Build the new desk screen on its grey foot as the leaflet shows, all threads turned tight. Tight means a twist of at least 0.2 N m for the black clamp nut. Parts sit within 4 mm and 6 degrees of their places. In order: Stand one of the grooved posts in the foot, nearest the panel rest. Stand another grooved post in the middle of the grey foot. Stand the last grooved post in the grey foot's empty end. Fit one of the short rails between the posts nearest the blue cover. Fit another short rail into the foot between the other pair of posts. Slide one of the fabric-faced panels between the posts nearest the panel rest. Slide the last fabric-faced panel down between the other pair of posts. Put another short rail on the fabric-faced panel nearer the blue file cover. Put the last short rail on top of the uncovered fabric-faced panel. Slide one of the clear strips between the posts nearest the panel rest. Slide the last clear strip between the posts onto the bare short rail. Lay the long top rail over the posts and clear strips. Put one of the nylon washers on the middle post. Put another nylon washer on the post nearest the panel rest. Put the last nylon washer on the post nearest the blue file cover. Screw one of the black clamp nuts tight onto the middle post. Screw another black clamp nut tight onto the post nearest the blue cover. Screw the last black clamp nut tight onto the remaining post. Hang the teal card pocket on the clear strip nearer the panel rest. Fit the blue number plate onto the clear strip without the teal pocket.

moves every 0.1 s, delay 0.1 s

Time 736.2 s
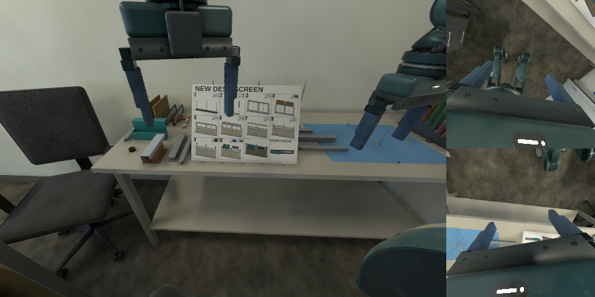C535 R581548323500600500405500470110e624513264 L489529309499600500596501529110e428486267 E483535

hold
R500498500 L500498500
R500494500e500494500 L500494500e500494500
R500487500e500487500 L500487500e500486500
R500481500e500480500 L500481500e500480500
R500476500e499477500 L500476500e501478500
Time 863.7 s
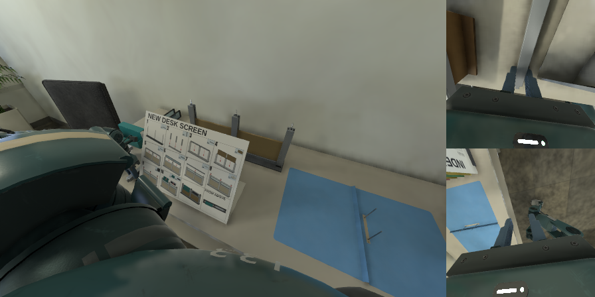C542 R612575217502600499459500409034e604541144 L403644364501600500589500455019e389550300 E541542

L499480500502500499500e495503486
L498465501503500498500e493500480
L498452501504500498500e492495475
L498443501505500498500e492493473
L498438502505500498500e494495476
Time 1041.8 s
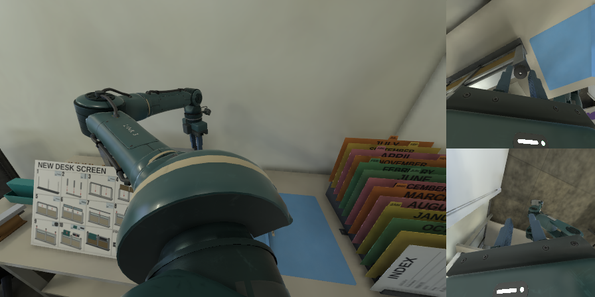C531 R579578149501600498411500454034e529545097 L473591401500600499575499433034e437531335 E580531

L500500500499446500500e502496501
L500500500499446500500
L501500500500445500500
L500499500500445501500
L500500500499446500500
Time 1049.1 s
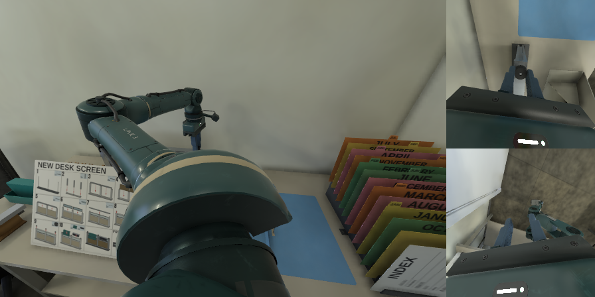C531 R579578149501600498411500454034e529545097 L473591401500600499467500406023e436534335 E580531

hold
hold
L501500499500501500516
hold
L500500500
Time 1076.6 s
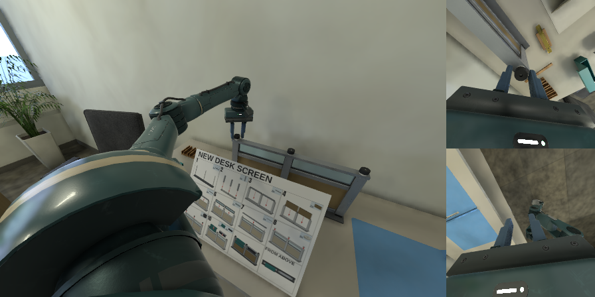C534 R605577189502600499438500421034e581544121 L517590407500600500402500481034e463547356 E555533

L500500500500441500500
L500500500500442501500
L500500500500442501500e501499500
L500500500501442500500
L500500500501442500500
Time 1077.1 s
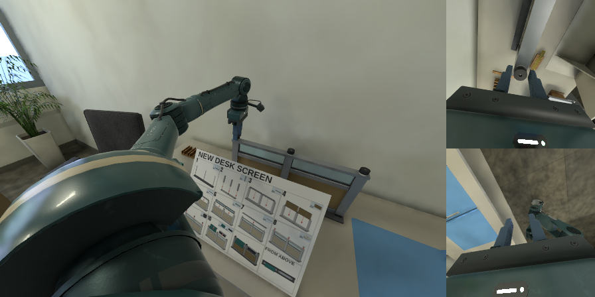C534 R605577189502600499438500421034e581545121 L517590408499600500466499406034e463547356 E555533

L500500500500441500500
L500500500500442500500
L500500500500442500500e499498500
L500500500501442500500
L500500500501442500500
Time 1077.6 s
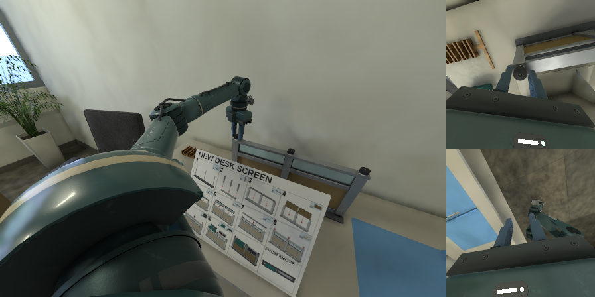C534 R605577189502600499438500421034e581544121 L517590408499600500565500424034e463547356 E555533

L500500500500442500500
L500500500500442500500
L500500500500442500500
L500500500500442500500
L500500500501442500500e499499500
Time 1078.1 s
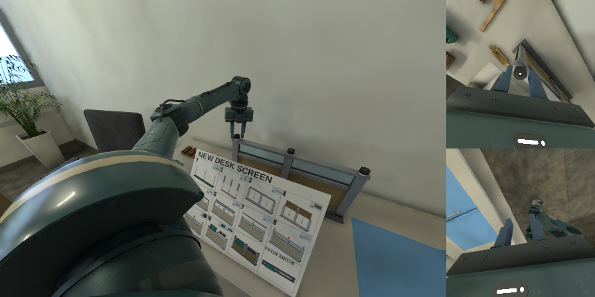C534 R605577189502600499438500421034e581545121 L517590408499600500599501516034e464548356 E555533

L500500500501442500500
L499500500500443500500
L500500500500442500500
L500500500500442500500
L500500500501442500500e499500500
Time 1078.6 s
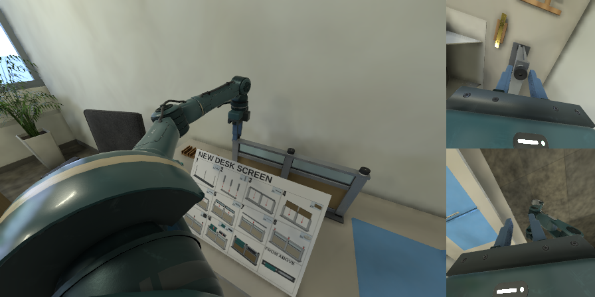C534 R605577189502600499438500421034e581544121 L517590408499600500536501593034e464548356 E555533

L499500500501443500500
L500500500501453500500
L500500500500468500486
L500500500500493500500
L500500500500517500500
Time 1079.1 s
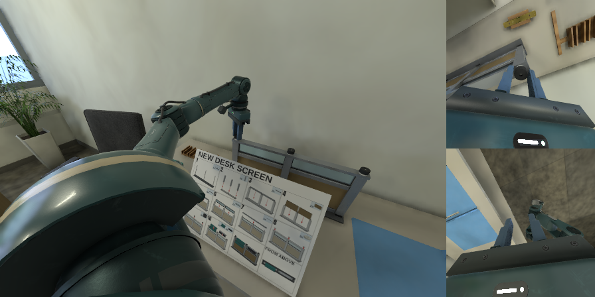C534 R605577189502600499438500421034e581544121 L517590408499600500460500592026e464549356 E555533

L500500500499539500500e500496500
L500500500499551500500
L500500500500557500492
L500500500500558500500
L500500500499558500500
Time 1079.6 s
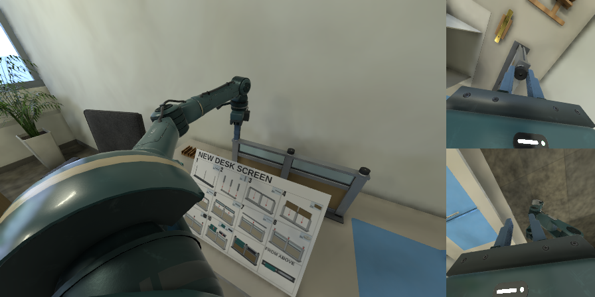C534 R605577189502600499438500421034e581545121 L517590408499600500536500593025e464548356 E555533

L500500500499558500500
L500500500499558500500e499496500
L500500500499559500500
L500500500499559500500
L500500500500558500500
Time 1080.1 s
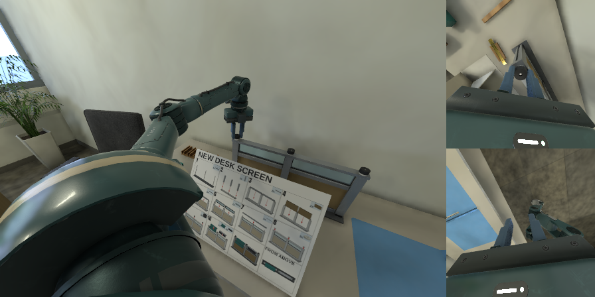C534 R605577189502600499438500421034e581545121 L517590408499600500599501517025e463547356 E555533

L500500500500558500500
L500500500500557500500
L500500500499558500500
L500500500499559500500e501496501
L501500500499558500500
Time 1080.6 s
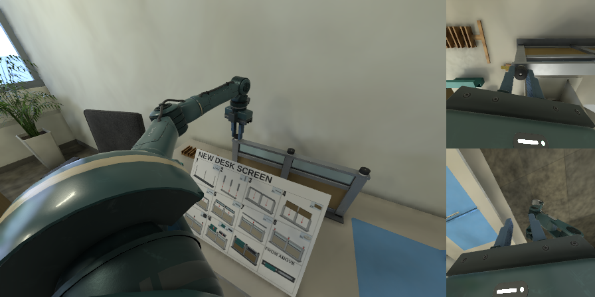C534 R605577189502600499438500421034e581545121 L517590408499600500565500424025e463548356 E555533

L501500500500558500500
L501500500500558500500
L500500500499558500504
L500500500499558500500
L500500500499558500500
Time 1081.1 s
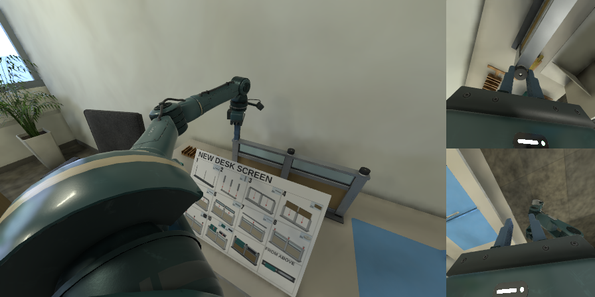C534 R605577189502600499438500421034e581545121 L517590408499600500467500405025e463547356 E555533

L501501500499558500500e500496500
L501501500499558500500
L500501500500558500500
L500501500500558500500
L500501500499559500500
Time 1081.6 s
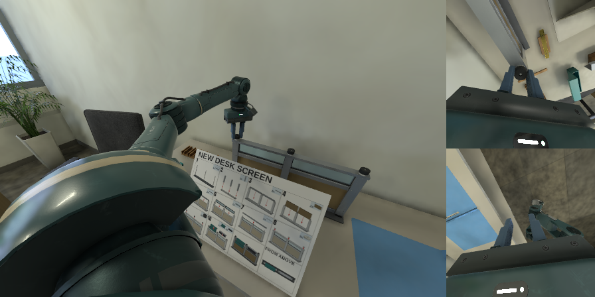C534 R605577189502600499438500421034e581545121 L517590408499600500402499479025e463546356 E555533

L500501500499557500500
L500501500500547500500
L500501500500534500500
L500500500500519500500
L500500500500507500500
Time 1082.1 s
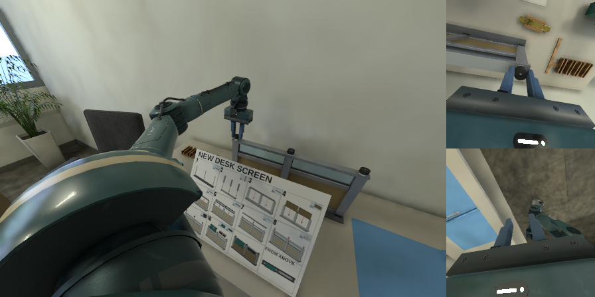C534 R605577189502600499438500421034e581545121 L517590408499600500419499558025e463547356 E555533

hold
hold
L500500500500488500510
L500500500500475500509e499498500
L500500500500460500500
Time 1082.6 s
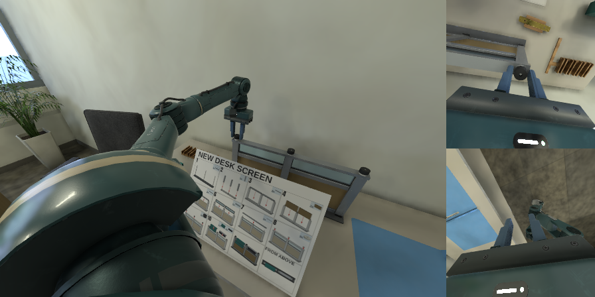C534 R605577189502600499438500421034e581545121 L517590408499600500411499545034e463547356 E555533

L500500500500449500500
L501500500500443500500
L500500500500442500500
L500500500501443500500e498499500
L500500500501442501500
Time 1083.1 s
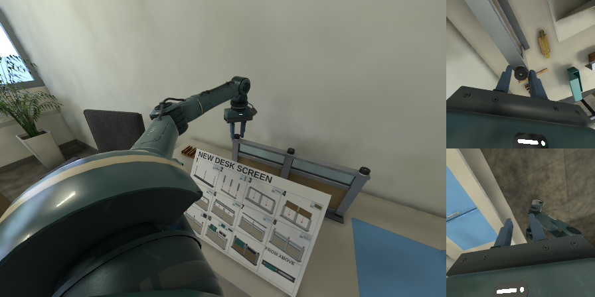C534 R605577189502600499438500421034e581544121 L517590408500600499408500461034e463547356 E555533

L500500500500442500500
L500501500500442500500
L499500500500442500500e499499500
L500500499500442500500
L500500500501442500500
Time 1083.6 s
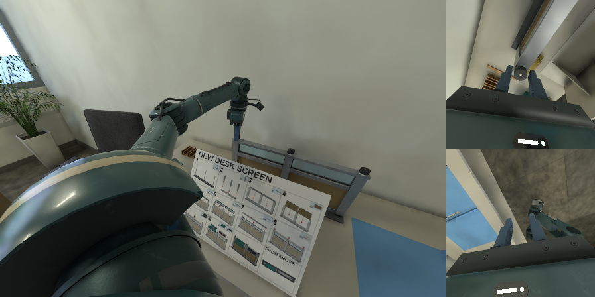C534 R605577189502600499438500421034e581545121 L517590408499600500487500401034e463547356 E555533

L500500500501443500500
L500500500500443500500
L500500500500442500500e500499500
L500500500500442500500
L500499500500442500500
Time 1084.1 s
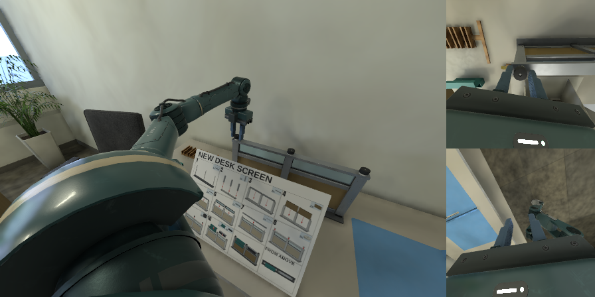C534 R605577189502600499438500421034e581544121 L517590408499600500578501438034e463547356 E555533

L500500500500441500500
L500500500501442500500
L500501500501442500500
L500500500500441500500e500498500
L500500500500442500500
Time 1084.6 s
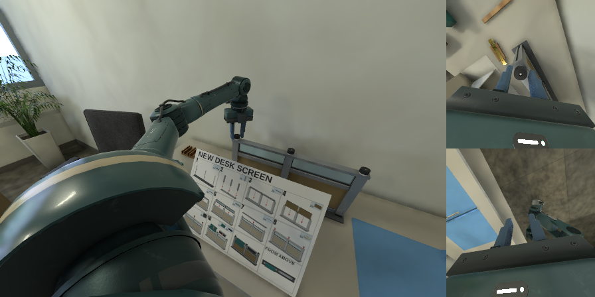C534 R605577189502600499438500421034e581545121 L517590408499600500593501537034e463548356 E555533

L500499500501443500500
L500501500501443500500
L500500500500442500500
L500500500500442500500
L500500500500444500500e500500500
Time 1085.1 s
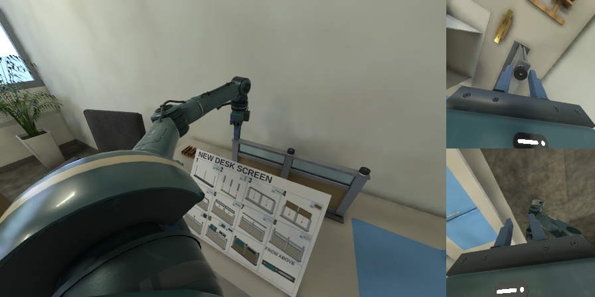C534 R605577189502600499438500421034e581545121 L517590408499600500516501599034e464549356 E555533

L500500500501454500500
L500499500501468500486
L500500500500493500500
L499501500499517500500
L500501500500538500500
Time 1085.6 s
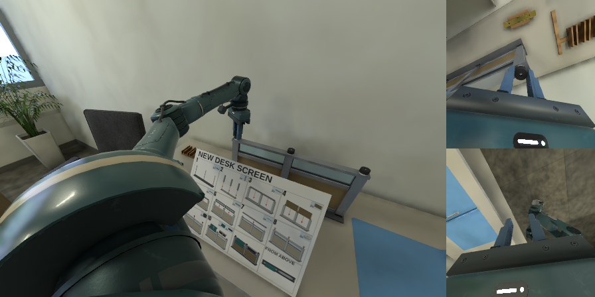C534 R605577189502600499438500421034e581544121 L517590408499600500466500594024e464549356 E555533

L500501500500551500500
L500501500499557500500e498496499
L500501500499558500494
L500501500499558500500
L500501500500558500500
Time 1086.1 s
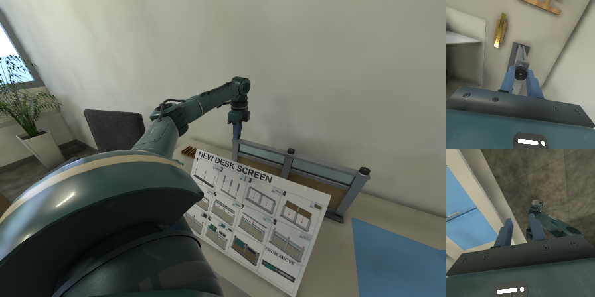C534 R605577189502600499438500421034e581545121 L517590408499600500555500584024e463548356 E555533

L500501500500557500500
L500501500499558500500
L500501500499558501500
L500501500500559500500e499496501
L500501500500559500500
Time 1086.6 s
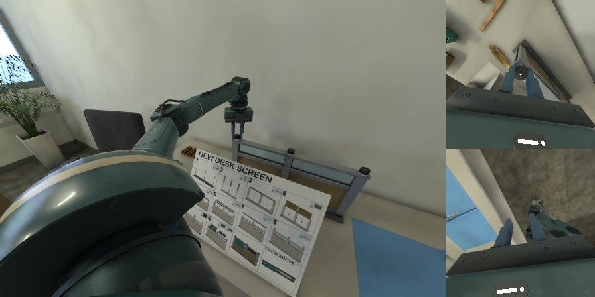C534 R605577189502600499438500421034e581545121 L517590408499600500600501496024e463548356 E555533

L500501500500558500500
L500501500499558500500
L500501500499558501500
L501501500499558500500
L501501500500558500500
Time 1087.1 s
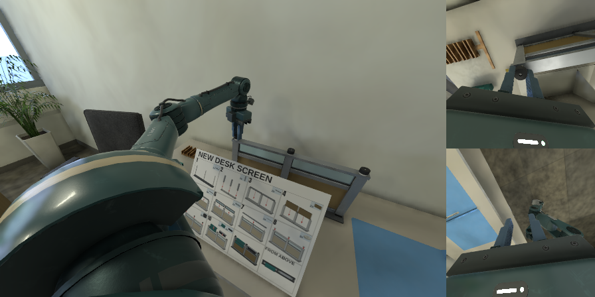C534 R605577189502600499438500421034e581545121 L517590408499600500548500412024e463547356 E555533

L501501500500558500500e499498500
L501501500499557500500
L501501500499558500500
L501501500499559500500
L501501500499559500500
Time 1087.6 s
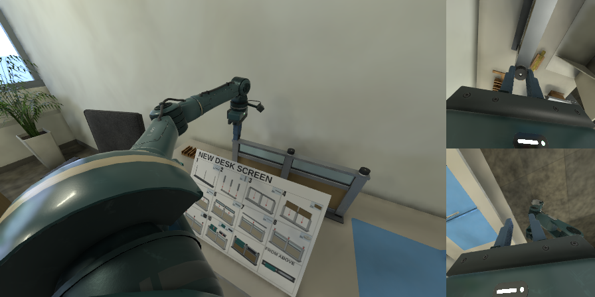C534 R605577189502600499438500421034e581545121 L517591408499600500448500414024e463547356 E555533

L501501500499558500500e499495500
L501501499499558500500
L500501499499558500500
L500501499499558500500
L500501499499556500500
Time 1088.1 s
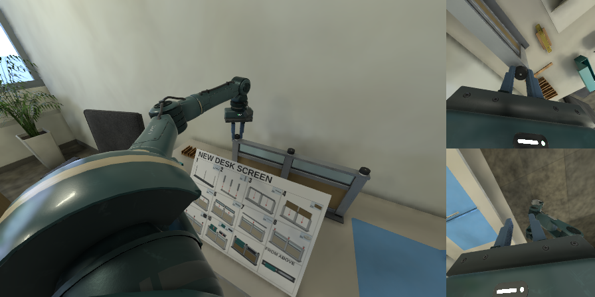C534 R605577189502600499438500421034e581545121 L517590408499600500400499501024e463546356 E555533

L500501499499546500500
L500501499499534500500
L500501499499518500500
L500501499499507500500
hold
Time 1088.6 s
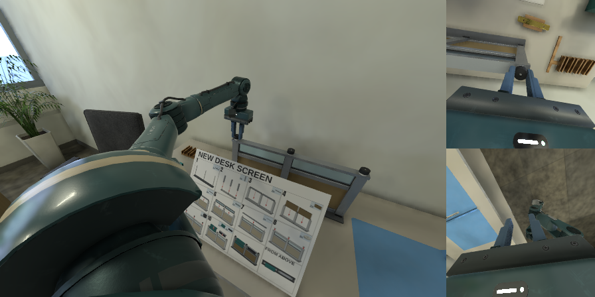C534 R605577189502600499438500421034e581545121 L517590408499600500419499559024e463546356 E555533

hold
L500501499500488500510
L500501499500475500500
L500500500500460500500
L500500501500449500500e500498500
